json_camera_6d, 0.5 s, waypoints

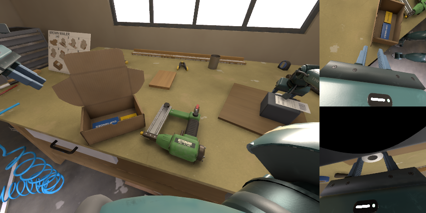R 668 -61 678, 29 36 89, -82 -39 43, 57. L -410 -80 414, 50 50 71, 40 60 -70, 30. Base. Head -26 40. Camera 423, 0 -77 -64
{"right": {"position": [0.668, -0.061, 0.678], "rotation": [-0.496, 0.850, -0.180, -0.817, -0.386, 0.428], "gripper": 0.057}, "left": {"position": [-0.410, -0.080, 0.414], "rotation": [0.770, -0.629, -0.101, 0.396, 0.596, -0.698], "gripper": 0.030}, "base": [0.000, 0.000, 0.000], "head": [-0.449, 0.700]}

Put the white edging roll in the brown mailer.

{"right": {"position": [0.668, -0.090, 0.653], "rotation": [-0.495, 0.850, -0.179, -0.817, -0.385, 0.428], "gripper": 0.052}, "left": {"position": [-0.410, -0.081, 0.415], "rotation": [0.771, -0.629, -0.100, 0.396, 0.596, -0.698], "gripper": 0.030}, "base": [0.000, 0.000, 0.000], "head": [-0.448, 0.700]}
